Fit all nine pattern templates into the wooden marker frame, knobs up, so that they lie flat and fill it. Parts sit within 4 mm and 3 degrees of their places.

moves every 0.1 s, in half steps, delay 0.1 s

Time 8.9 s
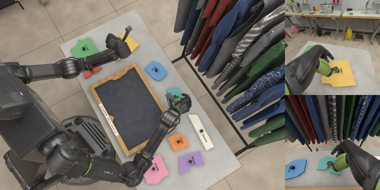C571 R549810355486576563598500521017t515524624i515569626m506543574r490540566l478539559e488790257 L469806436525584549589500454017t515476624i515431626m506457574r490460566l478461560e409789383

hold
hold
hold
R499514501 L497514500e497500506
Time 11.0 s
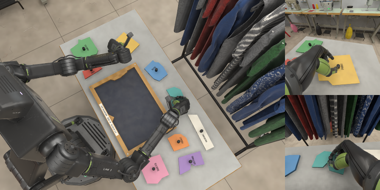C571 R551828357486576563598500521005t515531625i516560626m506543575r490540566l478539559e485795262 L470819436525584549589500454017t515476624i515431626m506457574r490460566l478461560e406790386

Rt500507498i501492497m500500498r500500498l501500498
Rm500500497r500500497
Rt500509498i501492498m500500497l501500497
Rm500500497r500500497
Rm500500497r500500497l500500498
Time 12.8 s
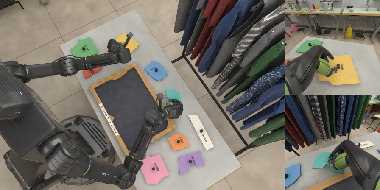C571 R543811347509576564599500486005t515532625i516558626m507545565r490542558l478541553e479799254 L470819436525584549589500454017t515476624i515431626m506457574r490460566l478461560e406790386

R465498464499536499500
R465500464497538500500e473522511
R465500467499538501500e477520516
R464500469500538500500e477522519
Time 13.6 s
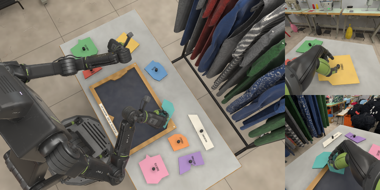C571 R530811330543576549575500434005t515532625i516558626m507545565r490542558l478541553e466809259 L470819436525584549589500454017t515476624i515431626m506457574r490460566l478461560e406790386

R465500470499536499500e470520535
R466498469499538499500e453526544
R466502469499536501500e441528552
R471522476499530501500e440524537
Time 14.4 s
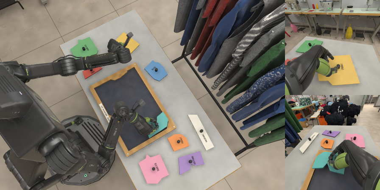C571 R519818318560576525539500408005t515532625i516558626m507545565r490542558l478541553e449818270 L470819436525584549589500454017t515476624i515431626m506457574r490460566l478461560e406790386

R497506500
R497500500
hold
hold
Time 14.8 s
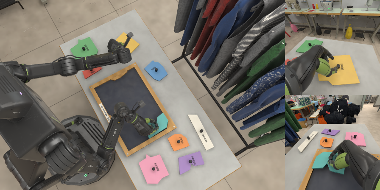C571 R519821318560576525538500408005t515532625i516558626m507545565r490542558l478541553e447818269 L470819436525584549589500454017t515476624i515431626m506457574r490460566l478461560e406790386

R497502500500502497500
R496506499
R493508499501504496500
R493508499501504496500
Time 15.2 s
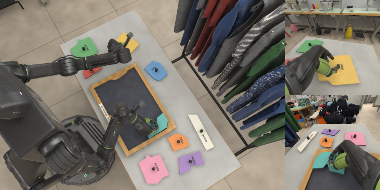C571 R519822318561576525538500407005t515532625i516558626m507545565r490542558l478541553e447818269 L470819436525584549589500454017t515476624i515431626m506457574r490460566l478461560e406790386

R494508497
R496506499
R497504500
R499504501
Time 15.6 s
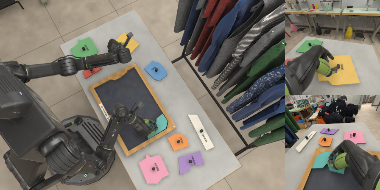C571 R518824317562574524536500407005t515532625i516558626m507545565r490542558l478541553e445819268 L470819436525584549589500454017t515476624i515431626m506457574r490460566l478461560e406790386

R500502500
R503500497
R506498497
R506498497
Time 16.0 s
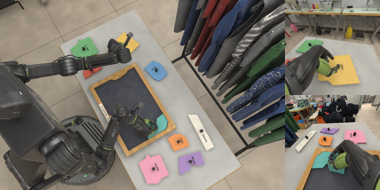C571 R519825317562574524536500407005t515532625i516558626m507545565r490542558l478541553e445819268 L470819436525584549589500454017t515476624i515431626m506457574r490460566l478461560e406790386

R506498497
R506502497
R503506497500502497500
R501508499t503509498
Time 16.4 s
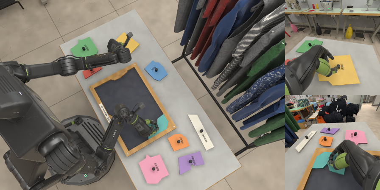C571 R520826317562574524536500407005t514531625i516557626m507545565r490542558l478541553e445819268 L469819436525584549589500454017t515476624i515431626m506457574r490460566l478461560e406790386

hold
hold
hold
Rt501505499i501497499
Rt499500500i500500501
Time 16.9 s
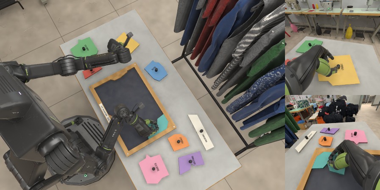C571 R520826317563574524536500407005t516531625i516557626m507545565r490542558l478541553e445819268 L469819436525584549589500454017t515476624i515431626m506457574r490460566l478461560e406790386

Rt500498500i500502500
Rt500496500i499504499
Rt500493499i499510498m500500502r500500502l500500502
Rr500498503
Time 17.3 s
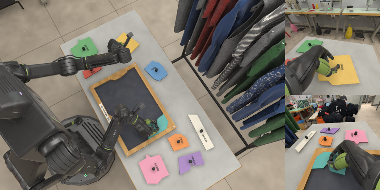C571 R520827317563574524535500407009t516528625i516559626m507545565r490542558l478541553e445819268 L470819436525584549589500454017t515476624i515431626m506457574r490460566l478461560e406790386

R499500499t498495499i499506500m500498505r501497504l501498503
Rt498497500m500498505r500498503l501498503
Rt499503500i500500501m500500506r500500505l501499505
Rt500509499i501496499m500501502r500501501l500500502
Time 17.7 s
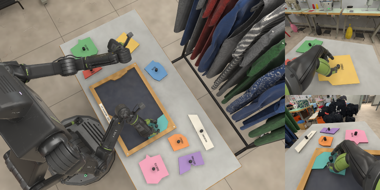C571 R520827317563574524535500406016t516523624i515566625m507542571r490539563l479539557e445819268 L470819436525584549589500454017t515476624i515431626m506457574r490460566l478461560e406790386

R497500500m500501498r500501498l500501498
Rt500507499i501496499m500500497l501500497
Ri500498500m500500497r500500497l501501498
R499490499t499503500r500500499 L501504501
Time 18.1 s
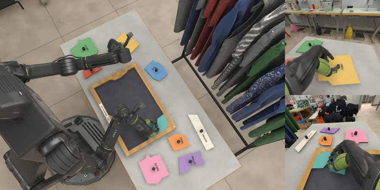C571 R520827317563574524536500407009t516529624i516562624m507544570r490540562l479539556e445819268 L470819436525584549589500454017t515476624i515431626m506457574r490460566l478461560e406790386

R500476497t499500500i499503500m500500502r500500501l500500501e514496502 L507516504e506488505
R508458491500502500500t499496501i499507501r500500502l500499503e526494505 L510526507e509482511
R522444482500504503500t500495500i499507501r500500502l500499504 L510530512e512480508
R540448469500506503500t500496500m499500502r500500502l500500502e527492517 L508528512e512482505
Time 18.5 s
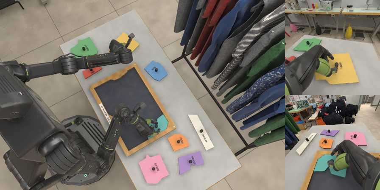C571 R522821316563574523534500406012t515527624i515566625m507543571r490540563l479539557e447818268 L471824437525584549589500454017t515476624i515431626m506457574r490460566l478461560e407788387

R558468456499510504500i500502500m499500502r500500502l500500501e520494519 L504518507e509486503
R567486445499512504500m500500502r500500502e524492512 L499508504t500495500i500506500
R570496445499512504500m500500502e520492516 L499500501
R562506451499512504500e517494514 Lt500495500i501507500
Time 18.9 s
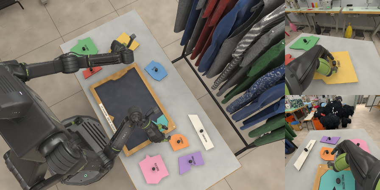C571 R535816305562577518527500404017t515524624i515569625m506543573r490540565l479539559e453817272 L473828439525584549589500454014t515474625i515434626m506457574r490460566l478461560e409785388

R547516462499510501500 Lt500495500i501507500
R530520473499506501500 Lt500496500i501507500
R515518487 Lt499495500
R505512494 Lt500499500i500504499
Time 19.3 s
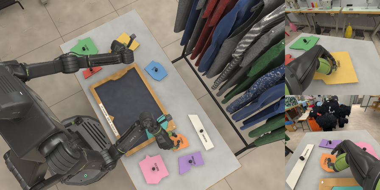C571 R545820298561578514521500402017t515524624i515569625m506543574r490540566l479539559e456815273 L473828439525584549589500454005t515469625i516440626m506457575r490460566l478461560e409785388

Lt500494498i501507497m500500498r500500499l501500499
Lt501493498i501508497m500500497r500500497l501500497
Lt500491498i501509498m500500497
L497498500i501508498m500500497r500500497l500500497
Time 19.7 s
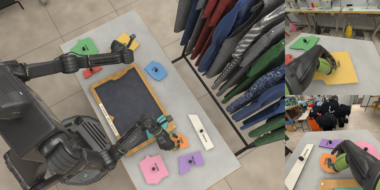C571 R546821297561578514521500402017t515524624i515569625m506543574r490540566l479539559e456815272 L473828439525584549589500454004t515468625i516442626m506456572r490460564l479461558e409785388

Lm500500497r500500497l500500498
Lt501492498m500500497l500500498
R497498500 L497492500m500500497r500500497l500499498
L497478500e500488514
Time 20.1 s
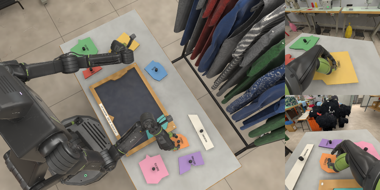C571 R546821297561578514521500402017t515524624i515569625m506543574r490540566l479539559e456815272 L473828439525584549589500454004t515468625i516442626m506456569r490460561l479461555e409785388

L497454500500502500500m500500497r500499498l500499498e495482528
L497430497500504500500e491478536
L495428490500514500500e481490535
L492444482500526500500r499499499e466508534
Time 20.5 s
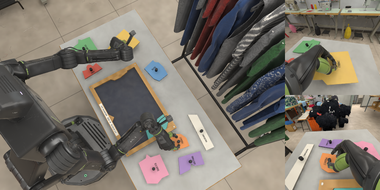C571 R546821297561578514521500402017t515524624i515569625m506543574r490540566l479539559e456816272 L473817438527584548587500451004t515468625i516442626m506456566r491459559l478460553e408782393

L489468476500534500500
L488488475500538500500
R497496500 L489494476500538500500
L491498475500538500500
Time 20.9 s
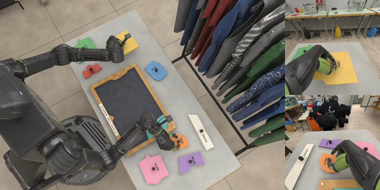C571 R546821297561578514522500402017t515524624i515569625m506543574r490540566l479539559e456816272 L472812433538584539571500430004t515468625i516442626m506456566r490458558l478460553e398786400

L491498475499538499500
L491498475499538499500
L492496476500538500500
L492496476500538500500
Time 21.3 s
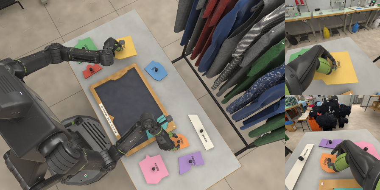C571 R546821297561578514521500402017t515524624i515569625m506543574r490540566l479539559e456816272 L470812427548584526548500412004t515468625i516442626m506456566r490458558l478460553e388790404

L491498475500538500500
L491496475500538500500
L492496476500538500500
L492496476500538500500
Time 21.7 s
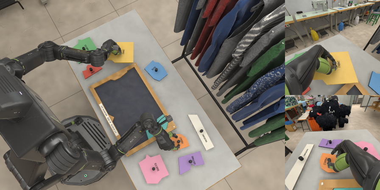C571 R546821297561578514521500402017t515524624i515569625m506543574r490540566l479539559e456816272 L469811421553584512521500402004t515468625i516442626m506456566r490458558l478460553e378792408

L492498476499538499500
L493498475499538499500
L493496475500538500500e462486520
L493496475500538500500e464484521
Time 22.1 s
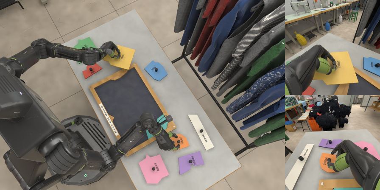C571 R546821297561578514521500402017t515524624i515569625m506543574r490540566l479539559e456816272 L468812414554584496492500400004t515468625i516442626m506456566r490458558l478460553e369791412

L495496476500538500500e467486518
L493498475500538500500e468486517
L495496476499538499500
L495496476499538499500
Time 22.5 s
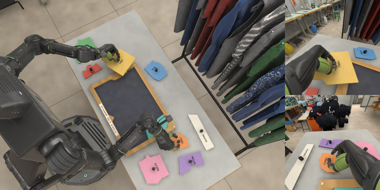C571 R545821297561578514521500402017t515524624i515569625m506543574r490540566l479539559e456815272 L467812408550584480463500407004t515468625i516442626m506456566r490458558l478460553e362788416

L495494476500538500500
L493496475500538500500
L495496473500538500500
L496498475500538500500
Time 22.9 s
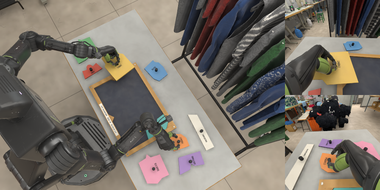C571 R545821297561578514521500402017t515524624i515569625m506543574r490540566l479539559e456815272 L466812403543584467438500421004t515468625i516442626m506456566r490458558l478460553e357785419

L496498475499538499500
L495496476499538499500e498474514
L495496473500538500500e502472515
L495496473500538500500
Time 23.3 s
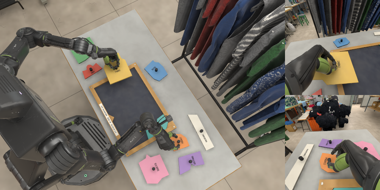C571 R545821297561578514521500402017t515524624i515569625m506543574r490540566l479539559e456815272 L465812397532584456418500443004t515468625i516442626m506456566r490458558l478460553e355780421

L496496472499538501500
L498496473500538500500
L498496473500538500500
L496496472500538500500
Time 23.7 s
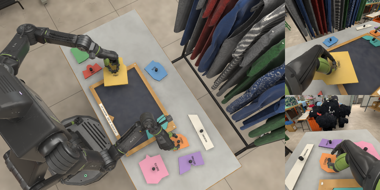C571 R545821297561578514521500402017t515524624i515569625m506543574r490540566l479539559e456815272 L464812391517584449405500468004t515468625i516442626m506456566r490458558l478460553e357776424

L496496472499538499500
L498496470499540499500
L496498472500540500500
L496496472500538500500
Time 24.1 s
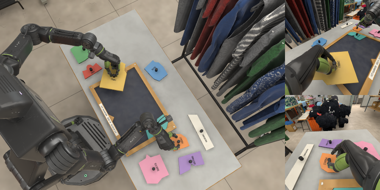C571 R545821297561578514521500402017t515524624i515569625m506543574r490540566l479539559e456815272 L463812384502584445400500497004t515468625i516442626m506456566r490458558l478460553e362775423

L496496472500538500500
L498496470500538500500
L496496469500538500500
L496496469500538500500
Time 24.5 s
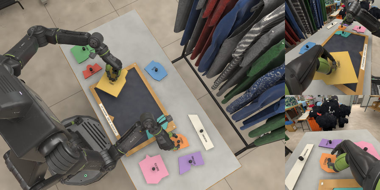C571 R546821297561578514521500402017t515524624i515569625m506543574r490540566l479539559e456815272 L462812378486584447404500527004t515468625i516442626m506456566r490458558l478460553e370776421

L496496472500538500500
L496498472500538500500
L496498469500536500500
L496496469500536500500t502491498i501507498m500499500
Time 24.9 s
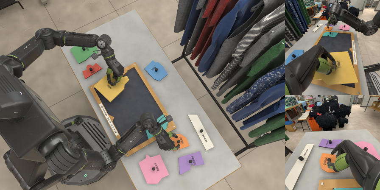C571 R546821297561578514521500402017t515524624i515569625m506543574r490540566l479539559e456816272 L461812372471584454415500553004t515468625i516442626m506456566r490458558l478460553e380777418

L496508472500534500500
L496530480500528500500
L495540487500518500500e522508482
L497534494
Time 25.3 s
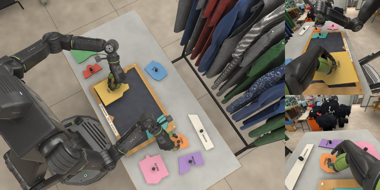C571 R546821297561578514521500402017t515524624i515569625m506543574r490540566l479539559e456816272 L461816367461584462430500571004t515468625i516442626m506455566r490458558l478460553e389777413

L499520499
L497512500
hold
hold
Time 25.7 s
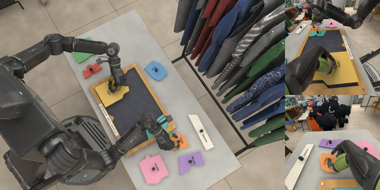C571 R546821297561578514521500402017t515524624i515569625m506543574r490540566l479539559e456816272 L461821367461584462431500572004t515468625i516442626m506455566r490458558l478460553e390779412

L497498500
hold
hold
L497502500498502496500
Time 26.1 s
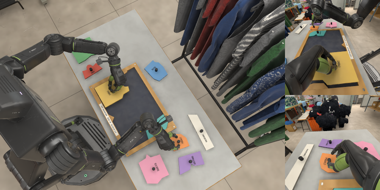C571 R546821297561578514521500402017t515524624i515569625m506543574r490540566l479539559e456816272 L461821367461584462431500572004t515468625i516442626m506455566r490458558l478460553e390779412

L496508502498502493500
L496510502
L499506501
L499504501
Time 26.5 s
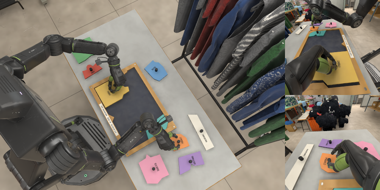C571 R546821297561578514521500402017t515524624i515569625m506543574r490540566l479539559e456816272 L460823367463585462431503573004t515468625i516442626m506455566r490458558l478460553e389780411

L497504500
L493502502
L492500503
L489498506
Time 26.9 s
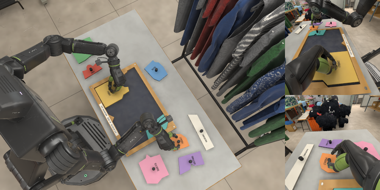C571 R546821297561578514521500402017t515524624i515569625m506543574r490540566l479539559e456816272 L460825367463585462431503573004t515468625i516442626m506455566r490458558l478460553e389781411

L487496505
L490498502
L494502500
L496504502
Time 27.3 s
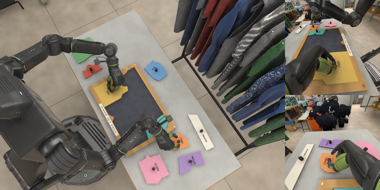C571 R546821297561578514521500402017t515524624i515569625m506543574r490540566l479539559e456816272 L459825368463585462431503573004t515467625i516441626m506455566r490458558l478460553e387781412

L497504500
L496502499
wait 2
L496502499t501496499i501505499
Lt499500500i500501500
Lt500502500i500498500
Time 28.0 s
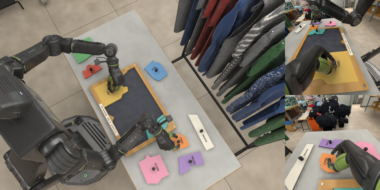C571 R546821297561578514521500402017t515524624i515569625m506543574r490540566l479539559e456816272 L459826368463585462431503573004t515467625i516440627m506455566r490458558l478460553e387782412

Lt500504500i499496500
L497500500t500508500i499491499m500500502r500500502l500500502
Lt500505500i499492499m500499503r500501504l500501504
Lt500502500i500496499m500501506r500500504
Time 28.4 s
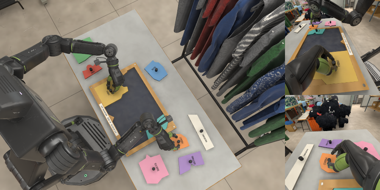C571 R546821297561578514521500402017t515524624i515569625m506543574r490540566l479539559e456816272 L458826368463585462431503573013t515473625i515434626m507455567r490459559l478460554e387782412

Li500501500r500500503l501501504
Li500502500m500501504r500500502
Lr500500502
Lt500499500m500500502r500500502l500500501
Ll500500501
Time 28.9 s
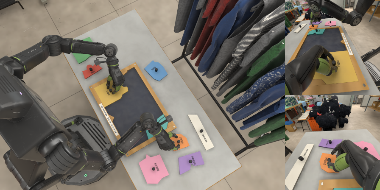C571 R546821297561578514521500402017t515524624i515569625m506543574r490540566l479539559e456815272 L458826368463585462431503573014t515473625i515433626m507456573r490459564l479461559e387782412

hold
R497500500500504500500 L497488500t500503500i500498500r500501501
R499506501499508499500 L497472500
R503514503499510499500 L492458506500494500500
R506522503500510500500 L481448520499482501500
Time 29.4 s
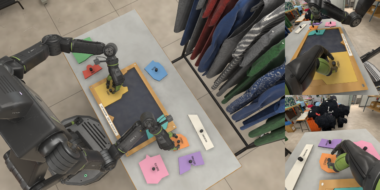C571 R546822297561578511519500402017t515524624i515569625m506543574r490540566l479539559e456815273 L458824368463585462431503573016t515475625i515432626m507456574r490460566l478461559e387781412

R506522503500508500500 L471456531497472500500
R507516501 L464478535497468500500e428490534
R504510501t500504500i500496500 L464494535499468501500
L466498537497468503500
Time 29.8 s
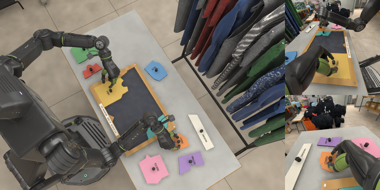C571 R548827298562578508513499401017t515524624i515569625m506543574r490540566l479539559e456815276 L453815374471584455419503559017t515476625i515431626m507456574r490460566l478461559e374778419

Rt500504500i500496500 L469498534496468502500
Rt500503500i500496500 L471500528499472501500
Rt500503500i500496500 L478500521500480500500
Rt500503500i500496500 L488498513500488500500
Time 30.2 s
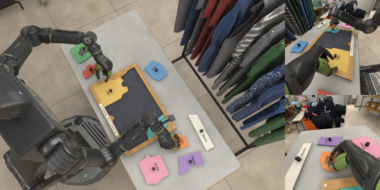C571 R548828298562578508513500401010t515529624i516565625m506543574r490540566l479539559e456815276 L447815381481583448408503538017t515476625i515431626m507456574r490460566l478461559e359777423

Rt500503500i500496500 L493498507500494500500
R500498497t500503500i500495500
Rt499503500i500495500
Rt500501499i500498499
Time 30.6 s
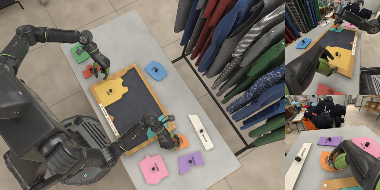C571 R548828298562578508513499401005t515532624i516560626m506543574r490540566l479539559e456815276 L445815383484583447405503532017t515476625i515431626m507456574r490460566l478461559e355777423

Rt500506498i501495498m500500497r500501498l500500498
Rt501506498r500500497
Rt501507499i501494499m500500497l501500497
Rm500500497r500500497
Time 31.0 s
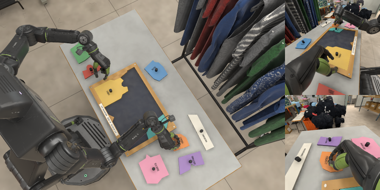C571 R548828298562578508513499401004t515532624i516559625m506544572r490540563l478539557e456815276 L445815383484583447405503532017t515476625i515431626m507456574r490460566l478461559e355777423

Ri501494498m500500497r500500497l501501498
Rm500500497r500500497l500501498 L500498497
hold
Rm500500497r499501498l500501498
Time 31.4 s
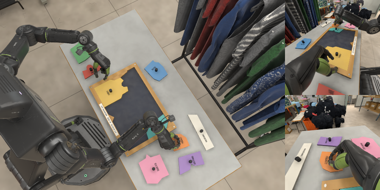C571 R548828298562578508513499401004t515532624i516559625m506544568r491540560l479540555e456815276 L446815383484583447405503532017t515476625i515431626m507456574r490460566l478461559e356777423

hold
hold
R499484499 L492498506500494500500
R499466499 L485498513499486501500
R496442502501498499500 L477498522499478501500
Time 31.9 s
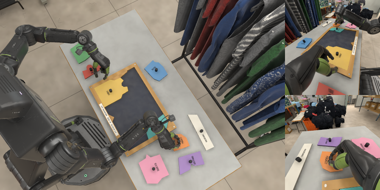C571 R548826298562578508513499401004t515532624i516559625m506544566r490541559l478541553e457815276 L445815384486583446404503529017t515476625i515431626m507456574r490460566l478461559e354777423

R492428503501492499500e521492498 L469498531499470501500
R480440506500480500500e508498480 L464500535497466500500
R471464511500468500500e489506468 L464498535497466500500
R468484511500462500500e476510458 L463498537499464501500
